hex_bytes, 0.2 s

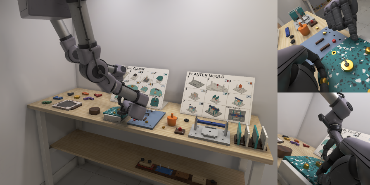R -92 454 1088, -38 76 53, -6 -59 80, 0, tips 14 43 123, 21 51 126, 5 43 70, -11 41 61, -27 39 56. L -89 467 1218, -12 99 -11, -85 -5 52, 2, tips 16 -33 108, 22 -57 109, 5 -45 64, -12 -42 57, -28 -40 52. Base. Camera 511, 1 28 96, 100 -2 0

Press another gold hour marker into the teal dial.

800800800800800800FFF8188587D48017AF7D18008027D98008007D88008007EF800800800800800800FFF8007E47F37F381A7F3800800800800800800800800800800800800
